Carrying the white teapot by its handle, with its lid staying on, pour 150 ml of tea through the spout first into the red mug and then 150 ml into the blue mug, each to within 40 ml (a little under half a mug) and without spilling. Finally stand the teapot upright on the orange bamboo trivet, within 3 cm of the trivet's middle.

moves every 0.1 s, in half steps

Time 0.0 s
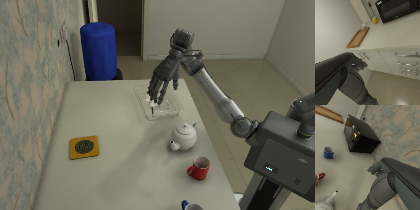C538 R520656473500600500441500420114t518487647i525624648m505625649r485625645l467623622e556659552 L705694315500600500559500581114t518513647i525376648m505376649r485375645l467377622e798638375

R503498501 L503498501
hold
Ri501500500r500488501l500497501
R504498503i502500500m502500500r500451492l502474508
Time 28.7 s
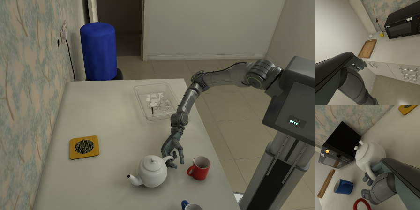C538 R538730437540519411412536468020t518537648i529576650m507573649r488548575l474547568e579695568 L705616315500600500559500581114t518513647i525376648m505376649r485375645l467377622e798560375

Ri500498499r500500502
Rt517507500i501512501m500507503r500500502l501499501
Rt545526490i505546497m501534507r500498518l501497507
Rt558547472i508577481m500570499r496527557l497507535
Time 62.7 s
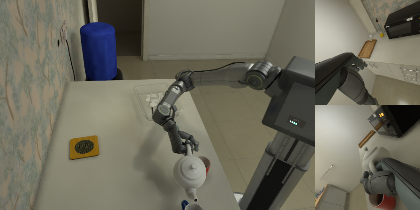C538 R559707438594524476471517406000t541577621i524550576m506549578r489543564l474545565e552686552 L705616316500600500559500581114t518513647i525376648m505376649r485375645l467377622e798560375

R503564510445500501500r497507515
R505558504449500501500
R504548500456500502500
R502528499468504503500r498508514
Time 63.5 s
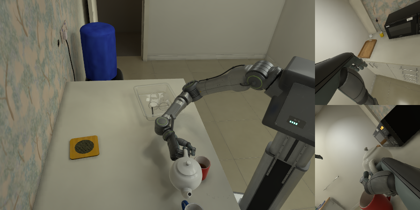C538 R558717438591515461461493408000t541577621i525550576m506549578r488543564l474545565e565702551 L705616315500600500559500581114t518513647i525376648m505376649r485375645l467377622e798560375

R480486488494542505500
R479488481494544505500
R475492477494546505500
R469494475494548505500r499507514
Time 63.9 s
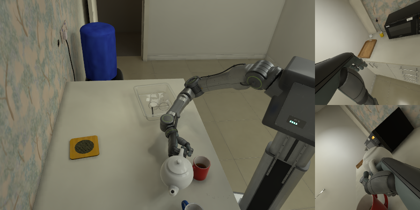C538 R553716434579516441442492419000t541577621i525550576m506549578r488543564l474545565e569699557 L705616315500600500559500581114t518513647i525376648m505376649r485375645l467377622e798560375

R466496477493548504500
R460498480494548505500
R453500483494548505500i499499498
R445500485494548505500m504495486
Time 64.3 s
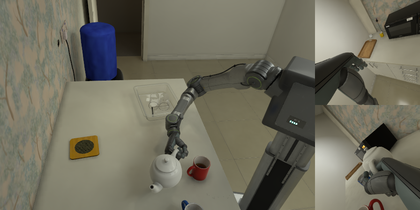C538 R545716430562516423423492436000t541577621i524550576m506549578r489543564l474545565e573700560 L705616315500600500559500581114t518513647i525376648m505376649r485375645l467377622e798560375

R439502486496548505500
R432502490496548506500
R427502492496548506500
R419502494497548508500
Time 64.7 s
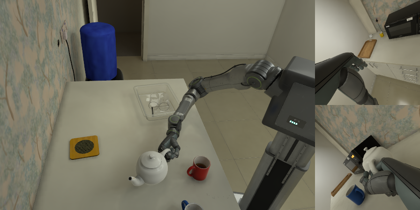C538 R533717428542516410410493457000t541577621i524550576m506549578r489543564l474545565e576702560 L705616315500600500559500581114t518513647i525376648m505376649r485375645l467377622e798560375

R414502494497548508500
R408502495497548508500m504494486
R403502495497548508500
R397500496499548507500
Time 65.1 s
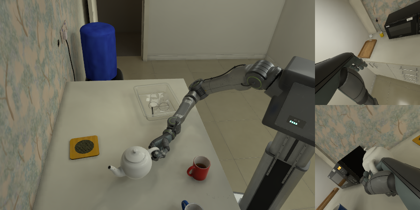C538 R517719429518516403402493480000t541577621i524550576m506549578r489543564l474545565e576704558 L705616315500600500559500581114t518513647i525376648m505376649r485375645l467377622e798560375

R393500496499548507500
R389500498499548507500
R386498502500546509500i500500499r498508514
R386498504500546509500
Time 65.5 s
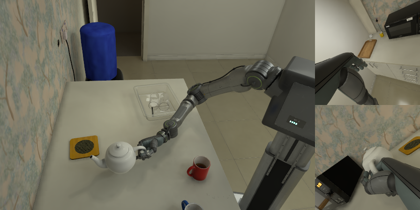C538 R498720429494516401400493505000t541577621i524550576m506549578r489543564l474545565e574708552 L705616315500600500559500581114t518513647i525376648m505376649r485375645l467377622e798560375

R385496507500544509500
R383496508502544508500
R383494508503544510500
R382492506503544510500
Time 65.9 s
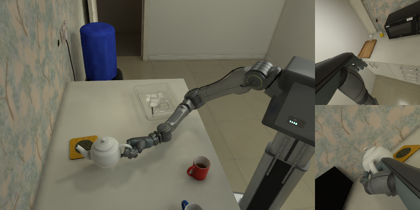C538 R479721430473516405404493527000t541577621i525550576m506549578r489543564l474545565e569711544 L705616315500600500559500581114t518513647i525376648m505376649r485375645l467377622e798560375

R381492504503544510500r498507515
R380490503504546507500i500499498
R382490502504546507500
R382488502504546507500
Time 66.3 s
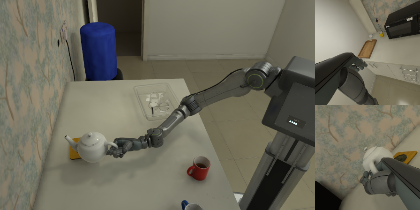C538 R459722432452516414413494548000t541577621i525550575m506549578r489543564l474545565e563713531 L704616315500600500559500581114t518513647i525376648m505376649r485375645l467377622e798560375

R382488502505546509500
R382488502506546508500i499499499
R385488503506546508500
R393486505505542506500
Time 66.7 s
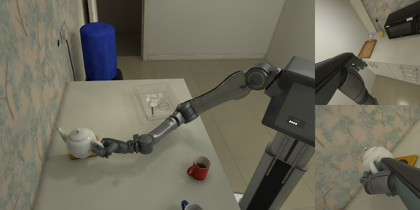C538 R439722433433516427426493567000t541577621i524550576m506549578r489543564l474545565e555714515 L704616315500600500559500581114t518513647i525376648m505376649r485375645l467377622e798560375

R406484505505538506500
R428484505505530506500
R451484505507522505500
R473484505
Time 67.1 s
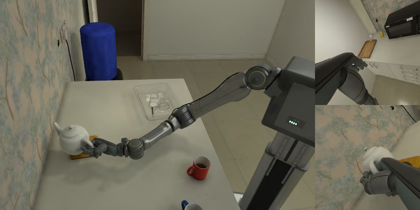C538 R427722434423516438437494577000t541577621i524550576m506549578r489543564l474545565e549712502 L704616315500600500559500581114t518513647i525376648m505376649r485375645l467377622e798561375

hold
hold
Ri500499498
hold
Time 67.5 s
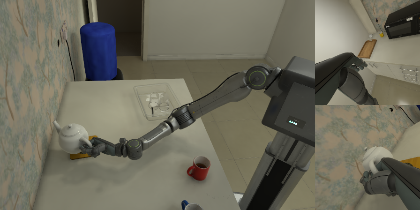C538 R426721434422516440438494578000t541577621i525550576m506549578r489543564l474545565e548711500 L705616316500600500559500581114t518513647i525376648m505376649r485375645l467377622e799561375

hold
R504492500
R506496499
R509504500
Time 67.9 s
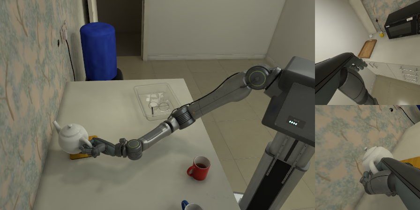C538 R426721434422515440438493578000t541577621i525550576m506549578r489543564l474545565e548711500 L704616315500600500559500581114t518513647i525376648m505376649r485375645l467377622e798561375

R513516500505500506500
R515526499
R517534498505500504500m504495486
R513538500504500503500
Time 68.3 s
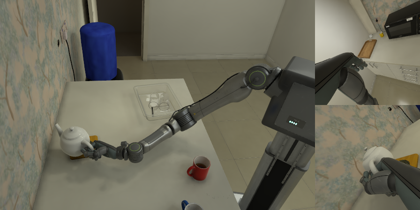C538 R427726434422515440438494578000t541577621i525550576m506549578r489543564l474545565e550713498 L704616315500600500559500581114t518513647i525376648m505376649r485375645l467377622e798561375

R511532499498500501500i499500498
R509524500491500496500r497508514
R509512500482500491500
R510504497478502489500
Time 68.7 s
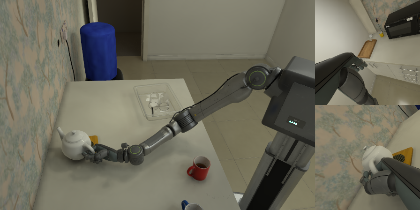C538 R428731434422513439438502579000t541577621i524550575m506550578r488543565l474545565e551714497 L705616315500600500559500581114t518513647i525376648m505376649r485375645l467377622e798561375

R509504500478502487500m504494486
R508504498480502488500
R506502499484502490500i501500500
Rm505494486r498507513
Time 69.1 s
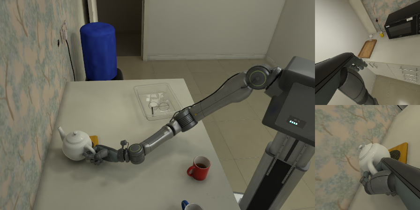C538 R428731433422512438440514578000t541577621i524548575m505550579r488545568l474545565e551714498 L705616315500600500559500581114t518513647i525376648m505376649r485375645l467377622e798561375

hold
Ri501502500m506494486
Rm506494486
hold
